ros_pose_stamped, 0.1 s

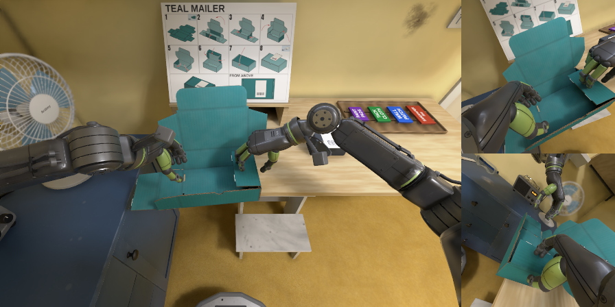R 454 -61 947, 2 21 -98, 5 98 21, 45, tips 15 17 125, 24 76 125, 6 78 126, -10 40 66, -21 39 59. L 415 129 991, -1 -35 -94, -100 -5 3, 44, tips 15 -17 124, 21 -77 125, 4 -77 125, -13 -78 121, -27 -79 109. Base. Head 0 49. Camera 97 1 1409, 66 0 -75, 0 -100 0
right_pose: {position: {x: 0.4543, y: -0.0611, z: 0.9472}, orientation: {x: 0.025, y: 0.994, z: 0.107, w: 0.006}}
right_gripper: {position: 0.0451}
right_thumb: {thumb_x: 0.0150, thumb_y: 0.0167, thumb_z: 0.1246}
right_index: {index_x: 0.0237, index_y: 0.0755, index_z: 0.1254}
right_middle: {middle_x: 0.0058, middle_y: 0.0781, middle_z: 0.1258}
right_ring: {ring_x: -0.0097, ring_y: 0.0401, ring_z: 0.0659}
right_little: {little_x: -0.0210, little_y: 0.0391, little_z: 0.0595}
left_pose: {position: {x: 0.4151, y: 0.1293, z: 0.9912}, orientation: {x: 0.713, y: -0.678, z: 0.118, w: 0.134}}
left_gripper: {position: 0.0444}
left_thumb: {thumb_x: 0.0148, thumb_y: -0.0173, thumb_z: 0.1242}
left_index: {index_x: 0.0213, index_y: -0.0769, index_z: 0.1250}
left_middle: {middle_x: 0.0042, middle_y: -0.0765, middle_z: 0.1250}
left_ring: {ring_x: -0.0127, ring_y: -0.0776, ring_z: 0.1214}
left_little: {little_x: -0.0272, little_y: -0.0791, little_z: 0.1091}
base: {forward: 0.0000, left: 0.0000, turn_left: 0.000}
head: {pan: 0.002, tilt: 0.850}

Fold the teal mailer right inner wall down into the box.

right_pose: {position: {x: 0.4556, y: -0.0649, z: 0.9342}, orientation: {x: 0.030, y: 0.996, z: 0.089, w: 0.001}}
right_gripper: {position: 0.0439}
right_thumb: {thumb_x: 0.0149, thumb_y: 0.0167, thumb_z: 0.1246}
right_index: {index_x: 0.0237, index_y: 0.0771, index_z: 0.1254}
right_middle: {middle_x: 0.0053, middle_y: 0.0736, middle_z: 0.1264}
right_ring: {ring_x: -0.0097, ring_y: 0.0401, ring_z: 0.0651}
right_little: {little_x: -0.0216, little_y: 0.0391, little_z: 0.0596}
left_pose: {position: {x: 0.4084, y: 0.0881, z: 0.9894}, orientation: {x: 0.727, y: -0.676, z: 0.104, w: 0.059}}
left_gripper: {position: 0.0447}
left_thumb: {thumb_x: 0.0149, thumb_y: -0.0170, thumb_z: 0.1242}
left_index: {index_x: 0.0209, index_y: -0.0769, index_z: 0.1249}
left_middle: {middle_x: 0.0042, middle_y: -0.0767, middle_z: 0.1250}
left_ring: {ring_x: -0.0122, ring_y: -0.0781, ring_z: 0.1214}
left_little: {little_x: -0.0272, little_y: -0.0797, little_z: 0.1092}
base: {forward: 0.0002, left: 0.0000, turn_left: 0.000}
